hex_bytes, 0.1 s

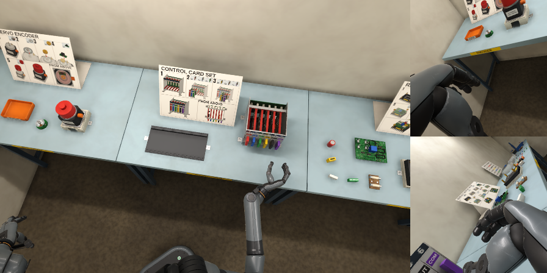R 350 1259 365, 17 -5 98, 98 -5 -17, 43, tips 17 16 123, 26 76 124, 6 76 124, -15 76 121. L -716 1136 55, 0 100 0, 55 0 -83, 96, tips 17 13 122, 29 -106 123, 6 -107 125, -18 -107 121. Base. Camera 1368, 0 93 38, 100 0 0

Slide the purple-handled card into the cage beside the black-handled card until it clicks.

8047EC8098008008008C98008008008008008008008008008008008007E9807802800800800000800800800800800800800800800800800800800800800
